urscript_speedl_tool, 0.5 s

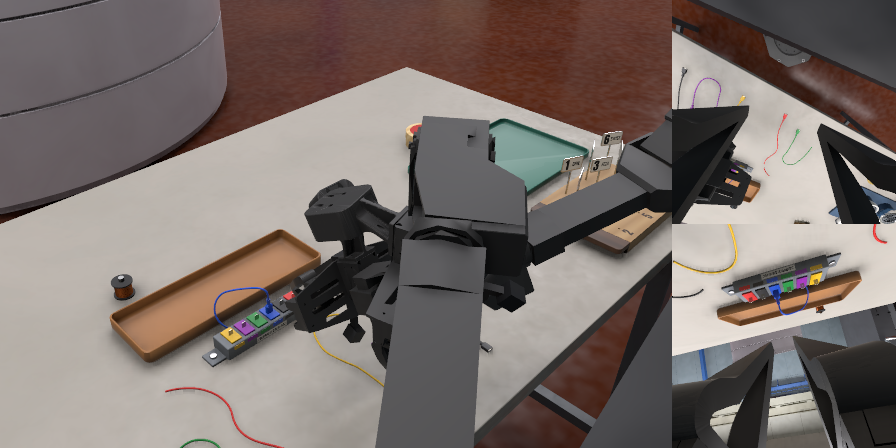R -41 509 626, -60 47 64, -73 1 -69, 20. L 80 418 408, 1 100 2, -54 2 -84, 66. Camera 627, 0 56 83, 100 0 0

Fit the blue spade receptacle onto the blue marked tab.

halt
